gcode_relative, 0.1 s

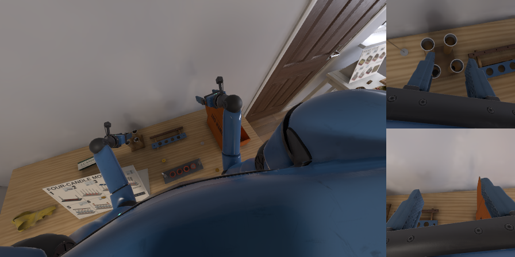R 535 -278 1214, 83 9 -55, 11 -99 0, 94. L 582 235 1017, 58 -24 -78, -37 -93 1, 51. Base. Camera 92 -25 1739, 46 -18 -87, -37 -93 0

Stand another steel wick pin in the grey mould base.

T2 G91 G1 X9.6 Y20.6 Z-7.9 A0.0 B0.5 C3.9 S50.5
